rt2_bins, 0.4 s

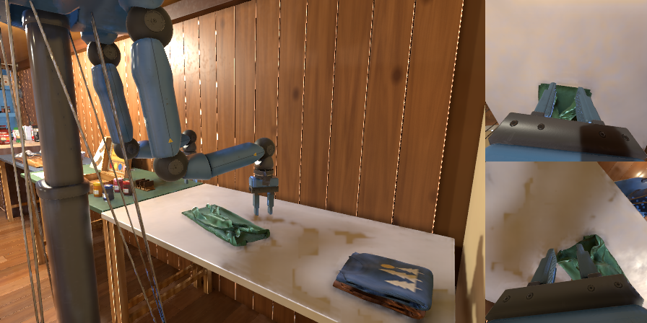R 430 -288 142, 0 0 -100, -87 49 0, 40. L 457 263 142, 1 1 -100, 100 -9 0, 39. Base. Camera -226 -932 482, 64 74 -17, 76 -65 0

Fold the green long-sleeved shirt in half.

0 128 128 128 128 128 128 147 128 129 128 127 128 128 150 124 108 134
